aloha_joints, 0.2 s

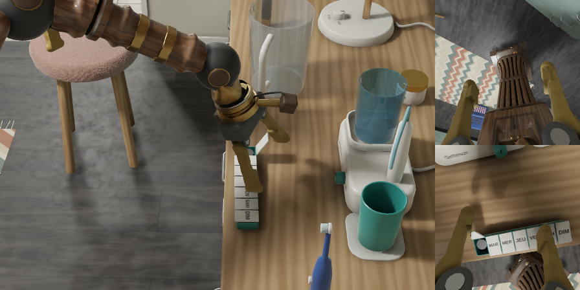R joints 109 -14 -45 71 51 -38 34, 621 -400 54, 26 -30 -92, -93 -34 -15, 100. L joints 118 5 82 83 118 89 -104, 428 -45 238, 0 0 -100, 0 -100 0, 100. Torso joints 348. Camera -38 -989 907, 50 54 -68, 73 -68 -1
[2.065, 0.083, 1.434, 1.443, 2.053, 1.549, -1.820, 1.00, 1.908, -0.249, -0.789, 1.244, 0.887, -0.660, 0.597, 1.00, 0.348]

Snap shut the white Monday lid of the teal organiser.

[2.065, 0.084, 1.434, 1.444, 2.053, 1.549, -1.820, 1.00, 1.884, -0.242, -0.777, 1.237, 0.890, -0.635, 0.590, 1.00, 0.348]
